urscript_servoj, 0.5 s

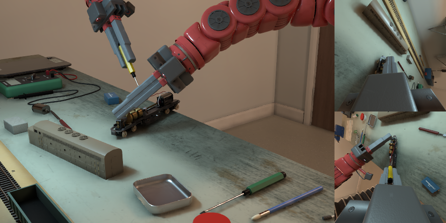R joints 69 25 -20 -1 29 -31 -48, 567 -302 964, 4 69 -73, 27 -71 -65, 10. L joints -29 9 -10 15 -48 -13 110, 653 -186 899, 79 -22 -57, 44 -45 78, 0. Torso joints 830. Camera 991 447 1140, -54 -78 -32, -82 58 -3
servoj([1.1958, 0.4341, -0.3408, -0.0251, 0.5026, -0.5394, -0.8328]) # right
rq_move(224) # right
servoj([-0.4976, 0.1554, -0.1660, 0.2565, -0.8324, -0.2198, 1.9235]) # left
rq_move(255) # left
set_torso([0.830])

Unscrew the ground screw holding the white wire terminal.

servoj([1.3850, 0.4535, -0.3831, -0.1069, 0.7018, -0.4645, -0.7237]) # right
rq_move(253) # right
servoj([-0.4964, 0.1564, -0.1657, 0.2549, -0.8310, -0.2200, 1.9236]) # left
